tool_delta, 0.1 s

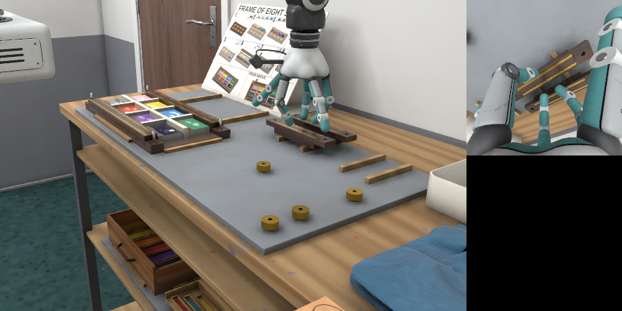R 143 294 1003, 0 100 0, 83 0 55, 43, tips 0 -30 146, 112 -36 130, 17 23 147, -17 24 147, -112 -36 129. Base. Camera 369, 0 36 93, 100 0 0

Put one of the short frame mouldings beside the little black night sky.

R500500500500500500501i501500500m500500500r500500500l500500501 B500500500
